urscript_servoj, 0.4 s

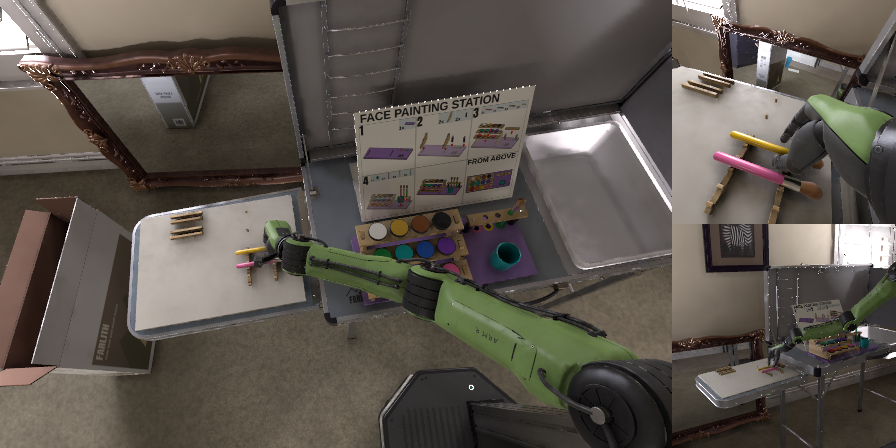R joints 23 34 52 -48 86, 563 -568 771, 41 4 -91, 11 -99 0, 12, tips 15 28 124, 15 66 125, 7 44 75, -10 41 66. Torso joints 717. Base. Camera 374 -209 1691, 0 -41 -91, -100 6 -2
servoj([0.3972, 0.6017, 0.9110, -0.8306, 1.4982])
rq_move(222)
set_thumb([0.015, 0.028, 0.124])
set_index([0.015, 0.066, 0.125])
set_middle([0.007, 0.044, 0.075])
set_ring([-0.010, 0.041, 0.066])
set_torso([0.717])
set_base([0.000, 0.000, 0.0000])

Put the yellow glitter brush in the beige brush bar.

servoj([0.3977, 0.5990, 0.8983, -0.8174, 1.5035])
rq_move(226)
set_thumb([0.015, 0.031, 0.124])
set_index([0.015, 0.064, 0.125])
set_middle([0.007, 0.043, 0.074])
set_ring([-0.010, 0.041, 0.065])
set_base([0.000, 0.000, 0.0004])
